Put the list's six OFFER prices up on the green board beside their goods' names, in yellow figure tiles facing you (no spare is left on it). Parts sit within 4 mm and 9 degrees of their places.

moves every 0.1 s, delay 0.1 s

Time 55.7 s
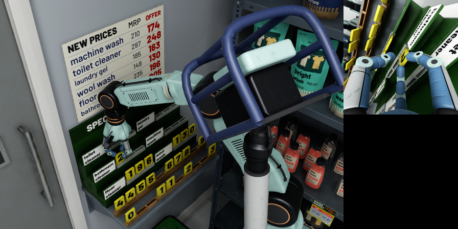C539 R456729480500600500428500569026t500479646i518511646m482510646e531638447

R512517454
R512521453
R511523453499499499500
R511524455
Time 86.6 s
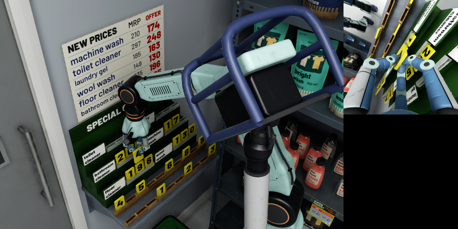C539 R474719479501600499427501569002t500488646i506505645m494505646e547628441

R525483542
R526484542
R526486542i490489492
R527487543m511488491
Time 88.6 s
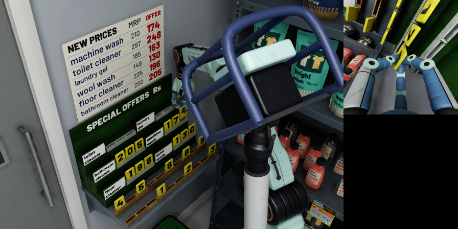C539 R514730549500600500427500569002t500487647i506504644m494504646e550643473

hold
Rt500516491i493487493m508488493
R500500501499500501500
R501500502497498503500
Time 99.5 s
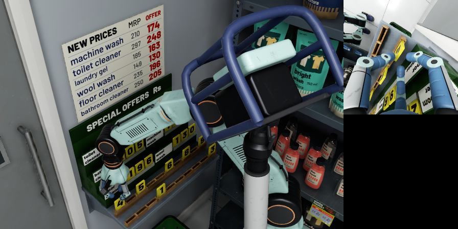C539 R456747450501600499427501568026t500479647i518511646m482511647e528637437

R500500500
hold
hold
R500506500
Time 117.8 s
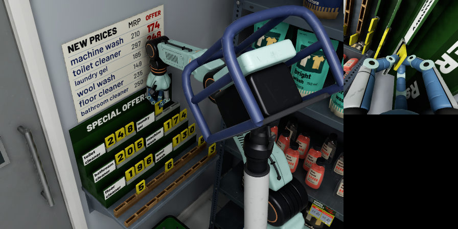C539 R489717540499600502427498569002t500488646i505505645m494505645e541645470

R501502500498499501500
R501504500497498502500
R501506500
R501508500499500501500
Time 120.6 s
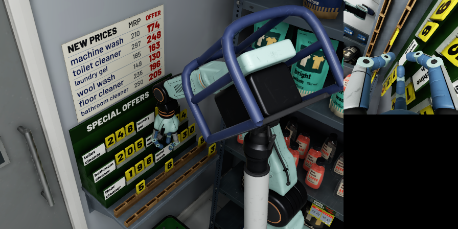C539 R498740500500600500427500568026t500479647i518510647m482510647e550629450

R503521487
R501514495
R500506498
hold
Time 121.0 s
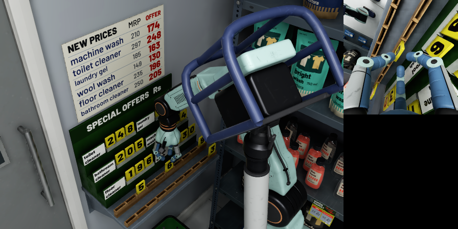C539 R499748495501600499427501568026t500479647i518510647m482510647e548630449

hold
hold
hold
hold
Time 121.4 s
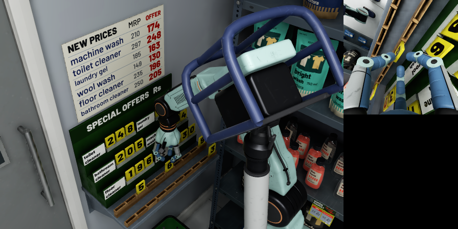C539 R499748495501600499427501568026t500479647i518510647m482510647e548630449

R500506501
R500512501
R500513500
R500512500t500506500i496498500m505498500
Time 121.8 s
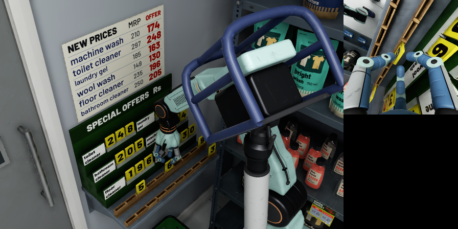C539 R499751495501600499427501568026t500479647i518510647m482510647e547631450

R500508500
R500506500t500506500i495498500m505497500
Rt500506500i495497500m505497500
Rt500506500i496497500m505497500
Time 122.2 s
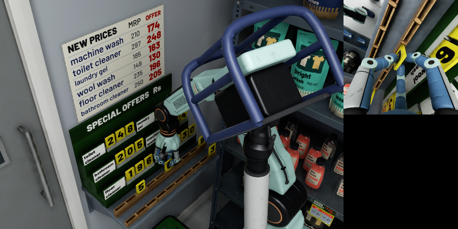C539 R499754495501600499427501568015t500486647i514508647m487508647e546632452

Rt500501500i495497500m505497500
Rt500500499i495497499m506496499
R500500500i494497499m506496499
R500499500i495497499m501499499
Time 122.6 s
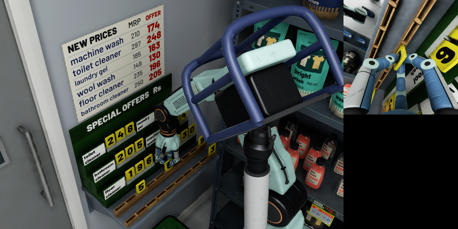C539 R499754495501600499427501568007t500486648i509506647m492505648e546632452

R500494500i495497500
R500486500t500505498i496497498m506496497
R500473502t500511495i491494493m513492492
R501463505t500515492i485490488m519489488
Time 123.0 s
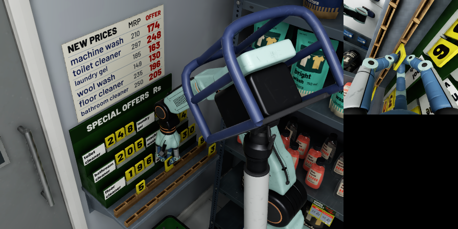C539 R499750495501600499427501568004t500486647i506505647m493505647e547631451

R502459514t500516491i483490487m518489487
R503459525501500500500t500515492i484490488
R503462534
R503468539
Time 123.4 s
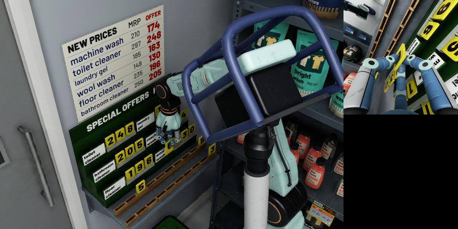C539 R500732503500600500427500568002t500487646i506504646m495504646e552628447

R502473543
R502476544501500501500
R501479545
R500481546
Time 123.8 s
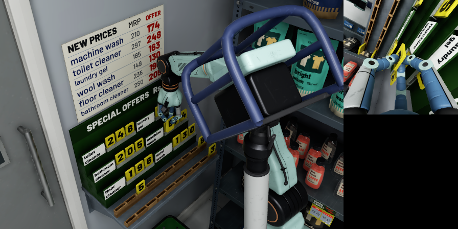C539 R501720522499600500427499568002t500487646i506504646m495504646e551631454

R498485548501500500500
R496490545
R494496538501500501500
R493502530
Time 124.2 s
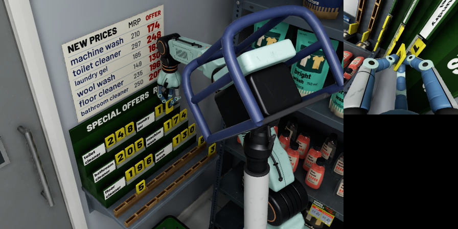C539 R499714542499600500427499568002t500487646i506504646m495504646e547640467

R495507518
R497509508501500500500
hold
R499501500501500500500
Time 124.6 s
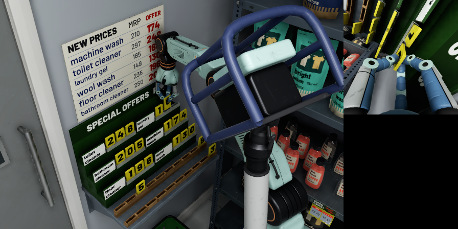C539 R497717549499600501427498568002t500487646i506504646m495504646e544647474

hold
hold
R500502500500501501500
R500504500500502501500
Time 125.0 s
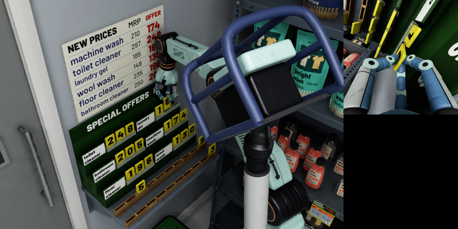C539 R497717549498600502427498568002t500487646i506504646m495504646e544647474

R500507500
R499509500
R499510500
R500509500t500511495i488493492m513492492
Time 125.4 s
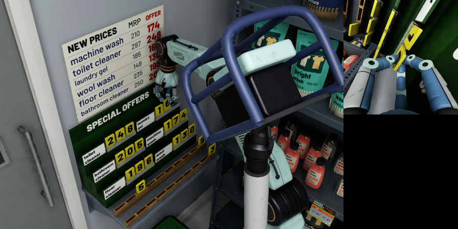C539 R497720549498600502428497570002t500487646i506504646m495504646e544647474

R500505500t500504498i496497497m505497497
Rt500499500i501500500m499500500
R500500500t500497500i502501500m497501500
Rt500496500i504502500m496502500
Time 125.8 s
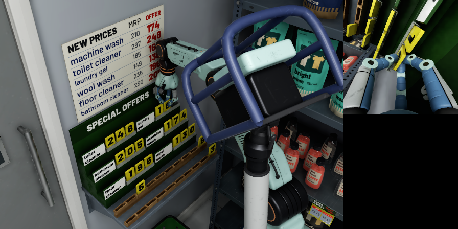C539 R497722549498600502428497570005t500485647i507505647m494505647e544647474

Rt500494499i507504500m492504500
Rt500496499
Rt500501500
R500499500t500499500i505503500m494502500
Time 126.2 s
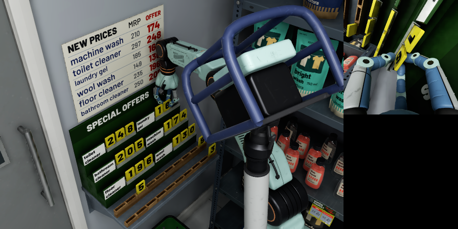C539 R497722549498600502428497570018t500480646i514508646m487508646e544647474

R500493500i504502500
R501487500t500498500
R503483498
R507484496499500499500
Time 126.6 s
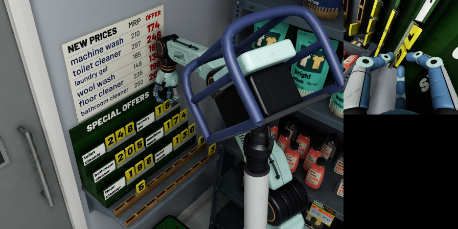C539 R497718549498600502428497570025t500479646i518510646m482510646e544647474

R517495490
R528508484
R536518479
R539524476499500499500
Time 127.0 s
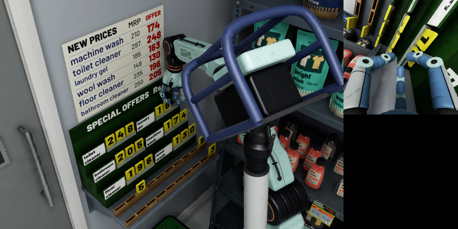C539 R506718544498600501428498570026t500479646i518511646m482510646e548641470

R539527476
R538528477499499499500
R539530477
R539530478
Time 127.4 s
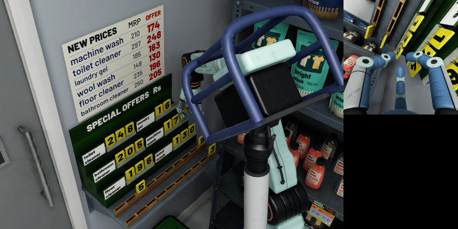C539 R523730533499600500428499569026t500479646i518511646m482510646e556633461

R536531478500500499500
R534531479499500498500
R529530483
R521526488
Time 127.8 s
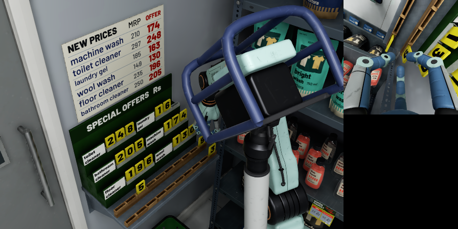C539 R539744524500600499427501569026t500479646i518511646m482510646e560629458

R512520493
R504513497
R501507500
hold
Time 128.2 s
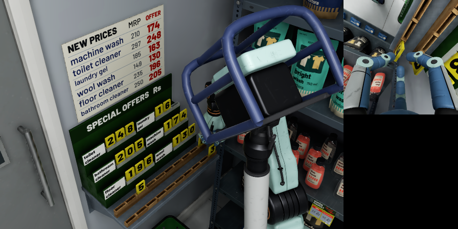C539 R544752521501600499427501569026t500479646i518511646m482510646e561630459

hold
hold
R499506500
R500511500
R500513500
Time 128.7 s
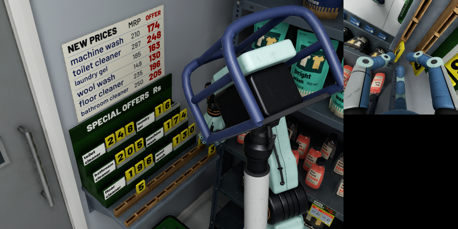C539 R544753521501600499427501569026t500479646i518511646m482510646e561631461

R500512500t500505500i496497500m504498500
R500508500
R500505500t500505500i496497500m504498500
Rt500505500i496498500m504498500
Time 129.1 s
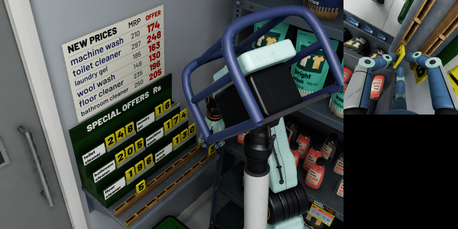C539 R544757522501600499427501569019t500483647i515509647m484509646e560633463

R500501500t500505500i496498500m504498500
Rt500505500i495498500m504498500
Rt500499500i495497500m504497500
Rt500499500i500500499m505497500
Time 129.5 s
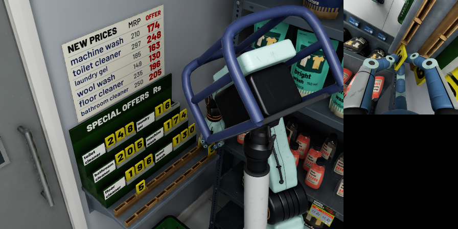C539 R544758522501600499427501569011t500487647i511507647m488507647e560633464

R500499500i501500499m505497499
R500494500m505497499
R500486500t500504498i497497499m504497498
R498474502t500510495i490494495m509494494
